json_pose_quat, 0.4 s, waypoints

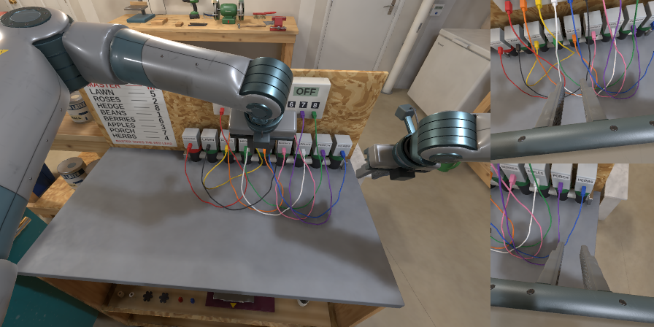R 579 -304 221, 50 0 -87, 0 -100 0, 30. L 581 -4 293, 50 0 -87, -1 -100 -1, 30. Base. Head 4 44. Camera 138 4 670, 71 5 -70, 7 -100 0
{"right": {"position": [0.579, -0.304, 0.221], "rotation": [0.001, -0.967, 0.002, -0.257], "gripper": 0.030}, "left": {"position": [0.581, -0.004, 0.293], "rotation": [0.002, -0.966, 0.004, -0.258], "gripper": 0.030}, "base": [0.000, 0.000, 0.000], "head": [0.069, 0.769]}

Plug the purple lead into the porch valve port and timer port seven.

{"done": true}
